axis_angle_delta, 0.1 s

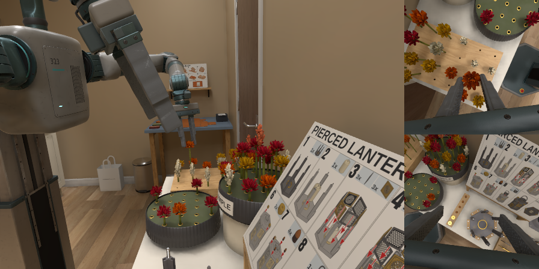R 514 -389 418, 34 16 -93, 43 -90 0, 128. L 474 224 204, 12 -18 -98, -82 -57 0, 39. Base. Camera 613 -779 475, -8 97 -23, 100 7 -5

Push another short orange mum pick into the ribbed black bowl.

right position: 0.0 0.0 0.0
left position: -1.6 -5.4 3.2; rotation: 0.20 0.77 -0.61 0.3; gripper: 3.1
base: 0.0 0.0 0.0
